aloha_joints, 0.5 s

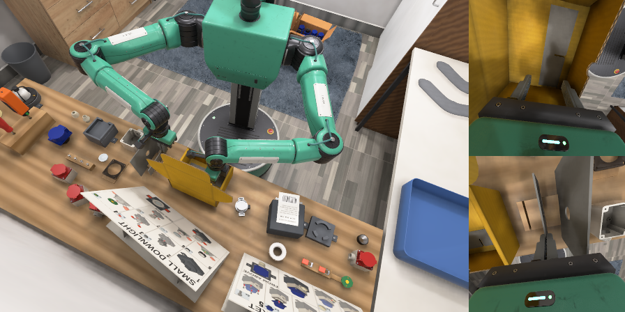R joints 94 46 -93 113 -91 92 75, 539 -209 75, 3 -6 -100, -16 -99 6, 2. L joints 83 20 -82 92 -97 95 -28, 592 25 51, 0 -1 -100, -99 16 -1, 65. Torso joints 512. Base. Camera 965 154 964, -47 -8 -88, -26 97 5
[1.449, 0.356, -1.438, 1.614, -1.687, 1.654, -0.486, 0.59, 1.634, 0.809, -1.615, 1.965, -1.591, 1.598, 1.313, 0.02, 0.512, 0.000, 0.000, 0.000]

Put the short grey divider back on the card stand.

[1.426, 0.357, -1.453, 1.613, -1.709, 1.631, -0.487, 0.59, 1.616, 0.809, -1.623, 1.966, -1.611, 1.583, 1.314, 0.00, 0.512, 0.000, 0.000, 0.000]
